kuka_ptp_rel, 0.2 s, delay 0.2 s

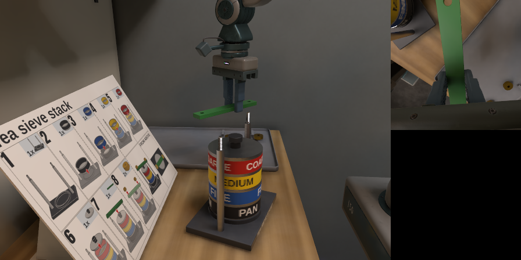R joints 26 11 -5 113 1 55 -76, 424 -215 182, 0 0 -100, 70 -72 0, 25. Torso joints 477. Base. Camera 406 553 397, 14 -93 -34, -99 -14 -3

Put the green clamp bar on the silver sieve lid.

PTP_REL {A1 -3.13, A2 -2.24, A3 2.94, A4 0.23, A5 -0.08, A6 2.40, A7 -1.12}
GRIP(0.0)
